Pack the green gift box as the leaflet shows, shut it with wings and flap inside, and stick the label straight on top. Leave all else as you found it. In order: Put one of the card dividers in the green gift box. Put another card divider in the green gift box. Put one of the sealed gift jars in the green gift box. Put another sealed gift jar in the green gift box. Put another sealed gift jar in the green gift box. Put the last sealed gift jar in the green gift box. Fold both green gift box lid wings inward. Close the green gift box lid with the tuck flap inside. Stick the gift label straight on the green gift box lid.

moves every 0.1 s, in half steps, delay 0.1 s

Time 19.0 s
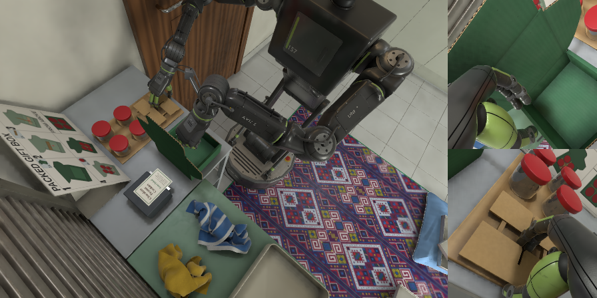C566 R455711397498600498434498425054t515512625i524581625m507581625r490540566l479539560e497642483 L493664331521597514580475554030t515476624i524431625m507430625r490460566l479461560e577629308

Rr500500497l500500497
Rt500505500i500498500m500498500
Ri500497500m500497500r500500497
Rr500501498l500501498
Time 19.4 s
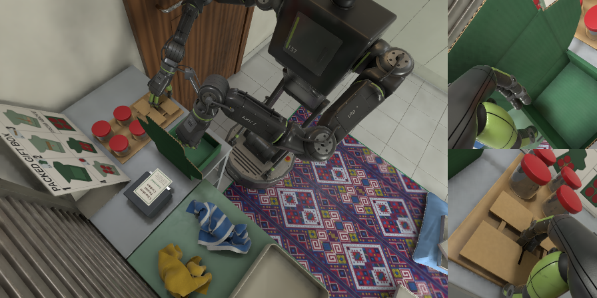C566 R455711397498600498434498425053t515513624i524581625m506581625r490540563l479539557e497642483 L493664331521597514580475554030t515476624i524431625m507430625r490460566l479461560e577629308

Rr500501498
hold
R506498500 L504502501t500499500
R506478500 L509512503500502500500t501494499i500502499m499502499l500500499
R506452498 L512520505502502499500t500498500i500502500m500502500l500501500
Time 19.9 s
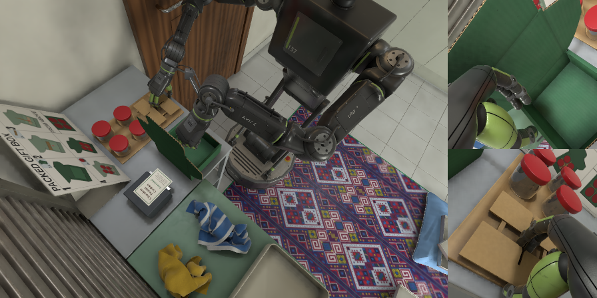C566 R455711397498600498434498425053t515512624i524580625m506580625r490541561l478540555e497642484 L493664331521597514580475554030t515475624i524431625m507430625r490460566l479461560e577629308

R510428493497500503500 L509514503t501494499i500503500l500500499
R517418486494502508500 L506504500t501490498i499505499m500504499r500500497l500500498
R524436476490504514500 Lt500502500i500500501m500501500r499500500l501500500
R534462467483504520500 Lt499505501i500498500r500500501l500500501
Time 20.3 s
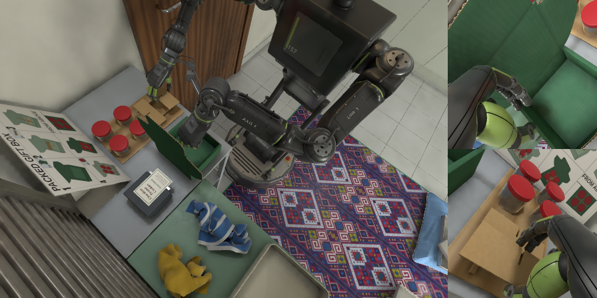C566 R457694395493600494433491426053t515512624i524580625m506580625r490541561l478540555e496634486 L494666331521597515580474554017t516467623i523435625m506434624r490460564l478461558e578630307

R538478461480504523500 Lm500498501r500500502
R539484458479504525500
R539488458477504526500
R539488457477506526500
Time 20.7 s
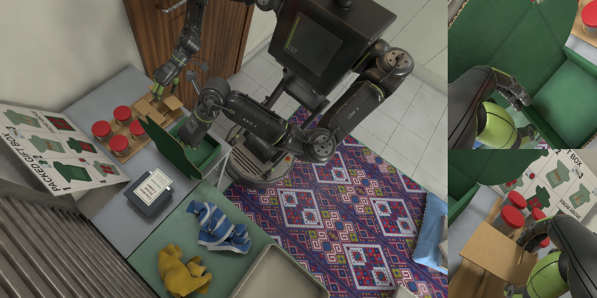C566 R462689388478596482434471431053t515512624i524580625m506580625r490541561l478540555e499640487 L494666331521597515580474554026t515473624i523433625m506433625r490460566l478461560e578630307

R539488457477506526500e531554499
R537486457477506528500
R537488457477506528500
R538488459477506526500
